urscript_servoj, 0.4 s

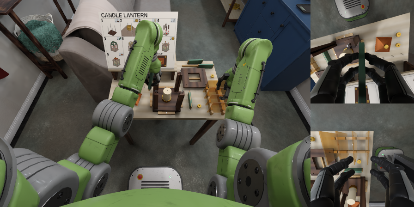R joints 20 -9 86 37 116 152 -84, 495 -348 984, 0 0 -100, -100 -1 0, 40, tips 19 -28 147, 18 28 147, -18 28 147, -18 -28 147. L joints -21 11 75 29 117 152 31, 546 17 1015, 0 0 -100, 28 96 0, 7, tips 19 10 146, 18 -13 146, -18 -6 145, -18 5 144. Torso joints 728. Base. Camera 102 -3 1558, 50 0 -87, 0 -100 0
servoj([0.3460, -0.1581, 1.5041, 0.6484, 2.0326, 2.6528, -1.4660]) # right
rq_move(174) # right
set_thumb([0.019, -0.028, 0.147]) # right
set_index([0.018, 0.028, 0.147]) # right
set_middle([-0.018, 0.028, 0.147]) # right
set_ring([-0.018, -0.028, 0.147]) # right
servoj([-0.3661, 0.1986, 1.3043, 0.4983, 2.0355, 2.6561, 0.5470]) # left
rq_move(241) # left
set_thumb([0.019, 0.010, 0.146]) # left
set_index([0.018, -0.013, 0.146]) # left
set_middle([-0.018, -0.006, 0.145]) # left
set_ring([-0.018, 0.005, 0.144]) # left
set_torso([0.728])
set_base([0.000, 0.000, 0.0000])

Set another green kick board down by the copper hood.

servoj([0.3460, -0.1524, 1.5151, 0.6349, 2.0252, 2.6609, -1.4732]) # right
servoj([-0.2375, -0.2489, 1.6232, 0.5620, 2.1237, 2.5317, -0.1942]) # left
rq_move(255) # left
set_thumb([0.019, 0.000, 0.142]) # left
set_index([0.016, 0.003, 0.139]) # left
set_middle([-0.018, 0.006, 0.139]) # left
set_ring([-0.018, -0.005, 0.139]) # left
set_torso([0.724])
set_base([0.000, 0.000, -0.0001])
